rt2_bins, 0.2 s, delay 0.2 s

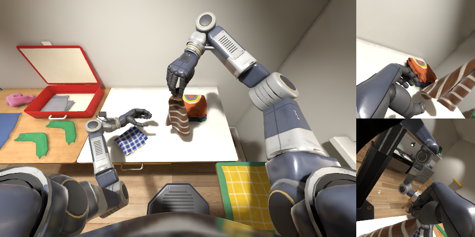R 435 -5 1124, -30 20 -93, -77 52 36, 0, tips 11 44 124, 21 45 124, 1 51 127, -12 47 122, -28 49 110. L 464 162 916, -14 -94 -30, -99 14 0, 47, tips 15 -16 124, 21 -78 125, 4 -78 126, -12 -78 122, -28 -80 109. Base. Head 0 54. Camera 107 1 1430, 58 0 -82, 0 -100 0

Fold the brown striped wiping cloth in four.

0 128 128 128 128 128 128 255 128 128 128 128 128 128 128 128 128 128 128 128 128 128 128 128 128 128 128 128 128 130 128 128 128 128 128 128 128 128 128 128 128 128 128 128 128 128 128 128 128 128
